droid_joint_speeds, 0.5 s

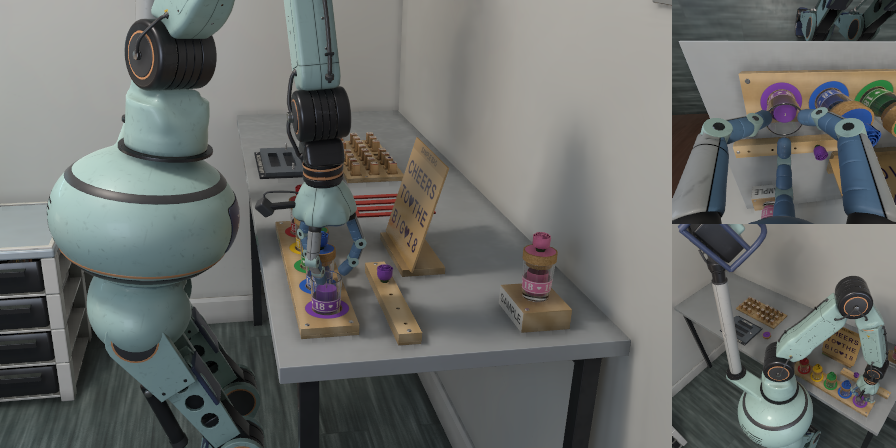R joints 55 31 130 32 21 -145, 206 -285 89, 5 9 -99, 51 86 10, 35, tips 0 -24 146, 23 13 146, -22 13 147. Torso joints 290. Base. Camera 37 -1360 594, 16 92 -37, 99 -17 1

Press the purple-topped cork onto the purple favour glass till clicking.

[0.00, -0.07, 0.01, -0.07, 0.04, 0.07, 0.69, 0.000, -0.014, 0.000, 0.007, 0.005, 0.000, -0.010, 0.005, -0.002, 0.000, 0.000, 0.000, 0.000]
